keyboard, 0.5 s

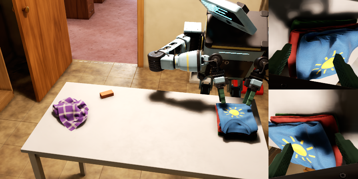R 443 906 1222, 17 84 -52, 18 50 85, 79. L 564 908 1205, -34 84 -43, -16 -50 -85, 79. Base. Camera 1813, -1 56 83, 100 1 0

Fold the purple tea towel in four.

R> a1 r5 s3 i15 l3 z13 L> a1 r5 s3 i16 l3 z13
